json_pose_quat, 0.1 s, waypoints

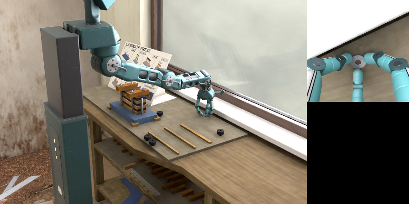R 711 101 30, 1 0 -100, -82 -57 -1, 25, tips 0 -20 152, 18 10 152, -19 11 152. Base. Camera -606 -1534 926, 48 80 -37, 86 -51 0
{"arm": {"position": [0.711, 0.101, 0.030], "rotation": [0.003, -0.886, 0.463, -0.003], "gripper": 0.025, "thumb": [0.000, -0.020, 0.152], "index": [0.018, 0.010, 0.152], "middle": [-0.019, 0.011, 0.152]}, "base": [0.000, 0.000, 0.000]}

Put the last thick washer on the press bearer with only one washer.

{"arm": {"position": [0.711, 0.101, 0.028], "rotation": [0.004, -0.887, 0.463, 0.001], "gripper": 0.016, "thumb": [0.000, -0.017, 0.153], "index": [0.015, 0.008, 0.152], "middle": [-0.016, 0.010, 0.152]}}
